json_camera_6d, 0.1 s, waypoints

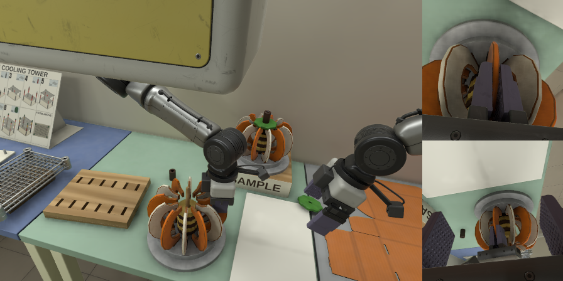R 223 143 526, -38 74 55, -26 49 -83, 94. L 21 164 623, -6 85 52, 0 52 -86, 6. Base. Camera 577, 6 -85 -52
{"right": {"position": [0.223, 0.143, 0.526], "rotation": [0.888, 0.461, -0.003, -0.257, 0.489, -0.834], "gripper": 0.094}, "left": {"position": [0.021, 0.164, 0.623], "rotation": [0.998, 0.051, 0.026, -0.004, 0.516, -0.856], "gripper": 0.006}, "base": [0.000, 0.000, 0.000]}

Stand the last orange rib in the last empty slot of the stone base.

{"right": {"position": [0.223, 0.144, 0.526], "rotation": [0.887, 0.462, -0.011, -0.262, 0.484, -0.835], "gripper": 0.094}, "left": {"position": [0.021, 0.164, 0.623], "rotation": [0.998, 0.047, 0.033, 0.004, 0.517, -0.856], "gripper": 0.014}, "base": [0.000, 0.000, -0.001]}
